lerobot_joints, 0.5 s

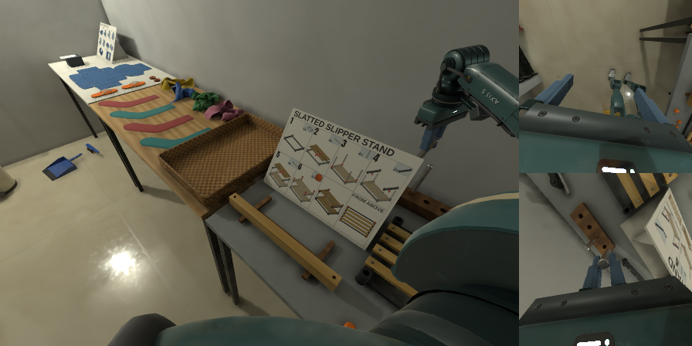R joints 32 80 -16 70 -113 104 -15, 356 -671 1069, -8 -14 -99, 8 99 -14, 15. L joints 117 68 -102 112 -76 98 -136, 399 318 1153, 0 0 -100, 0 -100 0, 110. Torso joints 482. Base. Camera 105 -36 1416, 67 -32 -67, -43 -90 0
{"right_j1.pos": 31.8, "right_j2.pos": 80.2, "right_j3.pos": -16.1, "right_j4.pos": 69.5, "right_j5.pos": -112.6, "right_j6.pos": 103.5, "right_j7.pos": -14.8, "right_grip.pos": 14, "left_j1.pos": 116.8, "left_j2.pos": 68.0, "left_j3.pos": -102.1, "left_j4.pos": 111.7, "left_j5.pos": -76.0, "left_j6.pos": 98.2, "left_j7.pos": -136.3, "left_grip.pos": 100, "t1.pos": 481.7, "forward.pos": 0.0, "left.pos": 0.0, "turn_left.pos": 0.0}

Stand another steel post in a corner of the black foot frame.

{"right_j1.pos": 16.3, "right_j2.pos": 98.3, "right_j3.pos": -22.0, "right_j4.pos": 75.3, "right_j5.pos": -85.7, "right_j6.pos": 86.8, "right_j7.pos": 9.2, "right_grip.pos": 6, "left_j1.pos": 116.8, "left_j2.pos": 68.0, "left_j3.pos": -102.1, "left_j4.pos": 111.8, "left_j5.pos": -76.0, "left_j6.pos": 98.2, "left_j7.pos": -136.3, "left_grip.pos": 100, "t1.pos": 481.7, "forward.pos": 0.1, "left.pos": 0.1, "turn_left.pos": 0.0}
